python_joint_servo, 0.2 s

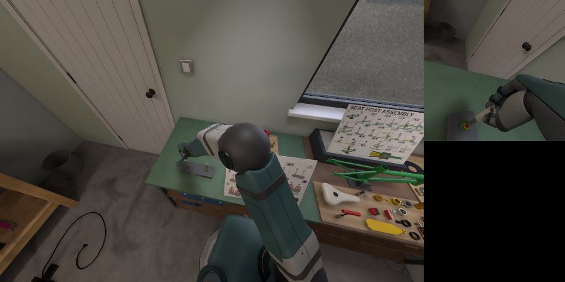R joints -61 40 106 -4 1, 336 530 155, 0 3 -100, 50 87 3, 7, tips 15 36 124, 24 58 126, 6 57 125. Torso joints 713. Base. Head 25 52. Camera 8 205 858, 56 26 -79, 42 -91 0
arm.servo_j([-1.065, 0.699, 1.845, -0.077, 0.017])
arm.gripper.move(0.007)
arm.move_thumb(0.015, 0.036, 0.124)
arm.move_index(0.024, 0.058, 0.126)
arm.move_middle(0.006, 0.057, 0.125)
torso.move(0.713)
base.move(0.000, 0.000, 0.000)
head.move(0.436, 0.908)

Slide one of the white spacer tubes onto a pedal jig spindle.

arm.servo_j([-1.065, 0.736, 1.838, -0.107, 0.017])
arm.gripper.move(0.000)
arm.move_thumb(0.016, 0.049, 0.120)
arm.move_index(0.022, 0.050, 0.123)
arm.move_middle(0.006, 0.052, 0.123)
